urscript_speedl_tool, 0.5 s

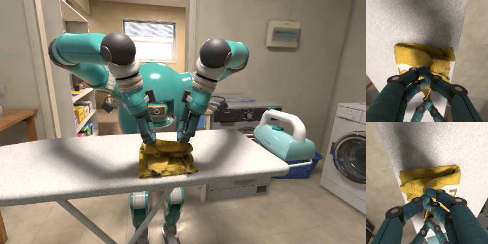R -87 198 518, 22 95 23, -18 -19 97, 0, tips 0 -3 144, 12 6 147, -12 -4 144. L 7 200 537, -29 95 13, 12 18 -98, 0, tips 0 3 145, 12 -5 146, -12 0 145. Camera 1165, 1 28 96, 100 -2 0

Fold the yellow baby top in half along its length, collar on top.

speedl(in_tool([0.011, -0.018, 0.027, -0.02, -0.01, 0.00]), a=5) # right
rq_move(255) # right
set_thumb([0.000, 0.000, 0.000]) # right
set_index([0.000, 0.000, 0.000]) # right
set_middle([0.000, 0.000, 0.000]) # right
speedl(in_tool([0.006, 0.019, 0.026, 0.01, 0.01, -0.01]), a=5) # left
rq_move(255) # left
set_thumb([0.000, 0.000, 0.000]) # left
set_index([0.000, 0.000, 0.000]) # left
set_middle([0.000, 0.000, 0.000]) # left
